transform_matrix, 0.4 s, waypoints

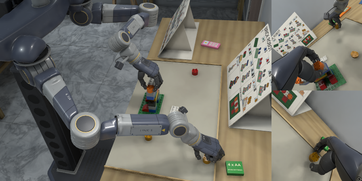R 688 -221 34, 0 0 -100, 98 21 0, 43, tips 15 18 124, 24 76 125, 6 76 126, -10 40 66, -22 39 60. L 430 -11 169, 1 0 -100, -100 4 -1, 23, tips 15 -28 124, 23 -66 125, 6 -66 124, -10 -43 56, -22 -42 51. Base. Camera 667 -897 976, -24 71 -67, 97 24 -9
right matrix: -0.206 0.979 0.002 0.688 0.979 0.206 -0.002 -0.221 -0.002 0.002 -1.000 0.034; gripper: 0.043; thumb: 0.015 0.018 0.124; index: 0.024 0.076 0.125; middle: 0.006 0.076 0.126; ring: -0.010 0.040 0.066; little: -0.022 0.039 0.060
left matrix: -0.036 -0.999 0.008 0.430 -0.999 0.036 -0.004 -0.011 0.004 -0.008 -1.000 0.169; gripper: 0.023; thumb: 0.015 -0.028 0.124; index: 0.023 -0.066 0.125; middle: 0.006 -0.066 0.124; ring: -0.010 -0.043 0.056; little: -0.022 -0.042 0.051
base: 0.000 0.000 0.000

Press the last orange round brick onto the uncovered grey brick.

right matrix: -0.205 0.979 0.001 0.690 0.979 0.205 -0.002 -0.222 -0.002 0.001 -1.000 0.033; gripper: 0.037; thumb: 0.015 0.023 0.125; index: 0.024 0.071 0.125; middle: 0.006 0.070 0.126; little: -0.021 0.039 0.060
left matrix: -0.035 -0.999 -0.003 0.430 -0.999 0.035 0.002 -0.010 -0.002 0.003 -1.000 0.162; gripper: 0.008; thumb: 0.016 -0.044 0.119; index: 0.022 -0.058 0.122; middle: 0.006 -0.058 0.121; little: -0.021 -0.042 0.051
